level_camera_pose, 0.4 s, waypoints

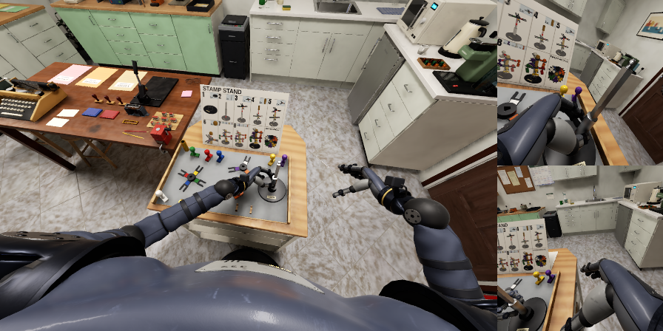R 311 505 265, -60 74 29, 44 0 90, 96, tips 15 -12 123, 21 106 124, 4 106 125, -13 107 122, -28 104 102. L 101 630 326, 86 50 -12, -14 0 -99, 15, tips 15 -32 124, 24 -62 125, 6 -61 124, -10 -43 56, -22 -42 51. Base. Head 8 57. Camera 716, 0 84 54, 100 0 0
R578626316440574529544500590096t500500500i500500500m500500500r500500500l500500500 L525657331586550488486500401015t500500500i500500500m500500500r500500500l500500500 B500500500 E500500

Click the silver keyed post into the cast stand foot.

L525657331586550488486500401001t501486496i499508497m500506498r500501500
